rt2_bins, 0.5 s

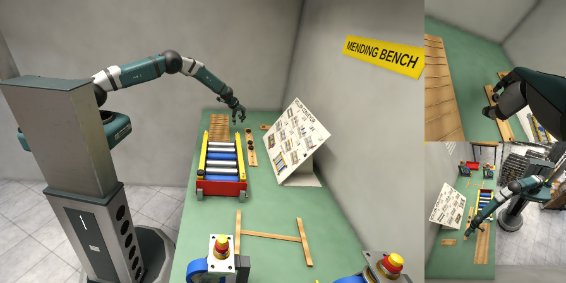R 603 -525 79, 1 -2 -100, 71 -71 2, 26, tips 15 18 125, 15 75 125, 6 43 75. Base. Camera -603 -605 654, 84 17 -52, 21 -98 2

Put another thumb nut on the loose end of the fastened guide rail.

0 129 129 128 128 128 128 185 128 128 128 128 128 128 128 128 128 183 125 105
